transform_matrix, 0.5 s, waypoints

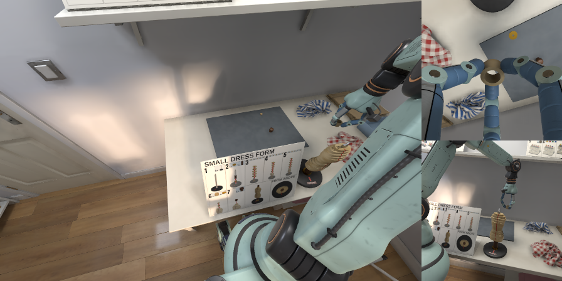R 306 -409 291, 1 -1 -100, 83 55 0, 23, tips 0 -19 146, 18 10 146, -17 10 146. Base. Camera 42 194 725, 55 -13 -82, -22 -97 0
matrix: -0.555 0.832 0.006 0.306 0.832 0.555 -0.013 -0.409 -0.014 -0.003 -1.000 0.291; gripper: 0.023; thumb: 0.000 -0.019 0.146; index: 0.018 0.010 0.146; middle: -0.017 0.010 0.146
base: 0.000 0.000 0.000

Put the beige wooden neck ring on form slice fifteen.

matrix: -0.521 0.853 0.002 0.239 0.853 0.521 -0.011 -0.371 -0.010 -0.004 -1.000 0.344; gripper: 0.008; thumb: 0.000 -0.012 0.144; index: 0.009 0.007 0.143; middle: -0.009 0.005 0.142
